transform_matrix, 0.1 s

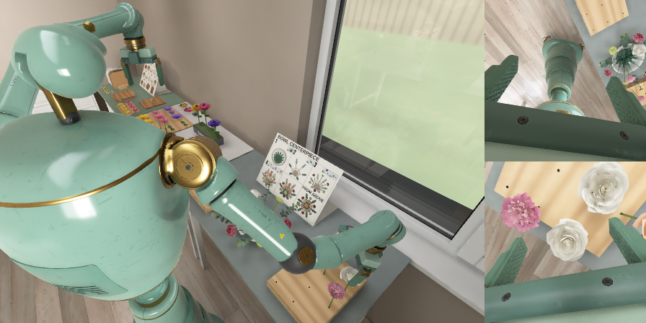R 73 -672 1041, -2 26 -96, 100 -4 -3, 102. L 486 68 1493, 0 0 -100, 0 -100 0, 110. Base. Camera -399 -400 1816, 79 10 -61, 11 -99 -3
right matrix: 0.047 0.999 -0.016 0.073 0.964 -0.041 0.263 -0.672 0.262 -0.027 -0.965 1.041; gripper: 0.102
left matrix: 1.000 0.000 -0.002 0.486 0.000 -1.000 0.000 0.068 -0.002 0.000 -1.000 1.493; gripper: 0.110
base: 0.000 0.000 0.000

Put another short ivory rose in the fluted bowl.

right matrix: 0.039 0.999 -0.021 0.066 0.966 -0.032 0.255 -0.687 0.254 -0.030 -0.967 1.009
left matrix: 1.000 0.000 -0.003 0.486 0.000 -1.000 0.000 0.069 -0.003 0.000 -1.000 1.493
